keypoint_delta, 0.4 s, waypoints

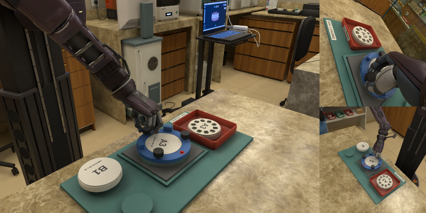R -36 364 585, -1 100 0, 99 1 -14, 19, tips 12 24 103, 20 56 105, 5 55 104, -8 34 54, -18 33 49. Base. Camera 427, 0 45 89, 100 0 0

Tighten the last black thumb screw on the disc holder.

R502500500518499503480499500t508546469i497475489m499477487r500500498l500500498 B500500500
